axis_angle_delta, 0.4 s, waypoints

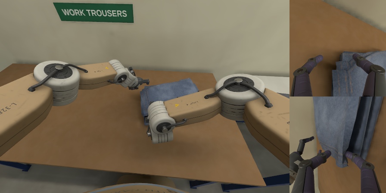R 448 -10 901, 77 12 -62, -61 -10 -78, 33, tips 0 -25 146, 0 25 147. L 641 62 895, 60 -22 -77, 15 -91 38, 75, tips 0 46 146, 0 -45 147. Base. Head 3 49. Camera 98 5 1415, 66 4 -75, 6 -100 0

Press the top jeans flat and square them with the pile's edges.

right position: -1.4 -0.7 0.7; rotation: -0.14 0.99 0.02 4.9; gripper: 4.5; thumb: 0.0 -0.7 0.0; index: 0.0 0.6 0.0
left position: 0.0 0.0 0.0; thumb: 0.0 0.0 0.0; index: 0.0 0.0 0.0
base: 0.0 0.0 0.0
